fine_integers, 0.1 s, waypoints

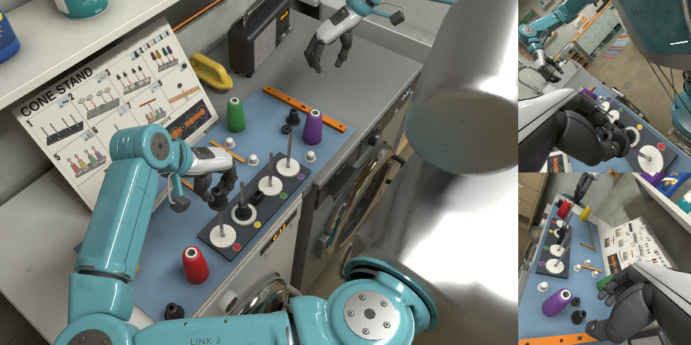R 446 -307 212, 0 0 -100, 57 82 0, 36, tips 15 21 125, 21 72 125, 4 72 126. L 414 125 197, -1 0 -100, 17 99 0, 16, tips 15 -31 124, 21 -62 125, 4 -63 125. Base. Camera 64 435 859, 38 -47 -79, -78 -62 0
44630,-30665,21225,-9390,-29975,46,3570,1509,2139,12471,2138,7187,12531,372,7231,12557,41379,12500,19679,-2707,-31233,61,1645,1516,-3104,12416,2146,-6203,12549,395,-6296,12526,0,0,0

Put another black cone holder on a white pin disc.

44621,-30661,21221,-9392,-29972,45,3564,1525,2100,12472,2136,7248,12526,375,7235,12553,41348,12595,18993,-2716,-31278,370,143,1525,-3561,12314,2081,-5902,12382,416,-6204,12416,50,47,0
